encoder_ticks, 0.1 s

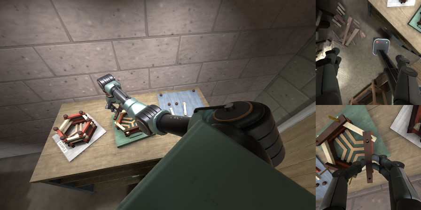R joints 45 -2 53 -2 -97 -35, 636 -215 1042, 0 0 -100, 81 59 0, 9, tips 0 -13 145, 12 13 147, -12 14 146. L joints 6 146 117 -36 74 -75, 380 353 1441, 0 0 -100, 0 -100 0, 126, tips 0 75 145, 12 -74 147, -12 -74 147. Torso joints 925. Base. Head -45 50. Camera 108 -53 1683, 45 -45 -77, -71 -71 0
2556,2022,2646,2030,943,1655,9,0,-13,145,12,13,147,-12,14,146,2114,3708,3377,1644,2886,1198,126,0,75,145,12,-74,147,-12,-74,147,925,0,0,2048,1537,2618

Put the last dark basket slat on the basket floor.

2573,2016,2613,2027,959,1660,0,0,12,133,12,-8,137,-12,-8,136,2115,3708,3377,1644,2886,1198,126,0,75,145,12,-74,147,-12,-74,147,925,0,0,2048,1538,2617
